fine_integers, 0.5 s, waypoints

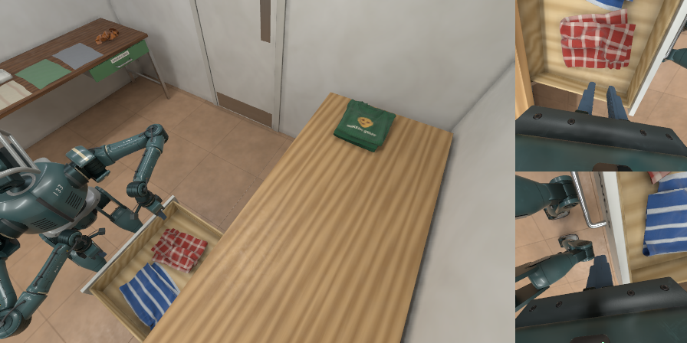R 251 -43 790, 9 1 -100, 100 1 9, 0. L 407 241 896, 17 -1 -98, -98 0 -17, 22. Base. Camera 1070 137 1902, -35 46 -82, 82 56 -4
25114,-4312,78953,21740,21865,1064,0,40734,24101,89634,-21351,21301,-1949,2249,0,0,0

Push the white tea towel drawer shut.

25060,-4306,73818,21661,21790,1160,0,40741,24099,89630,-21350,21300,-1950,2250,19,-8,0
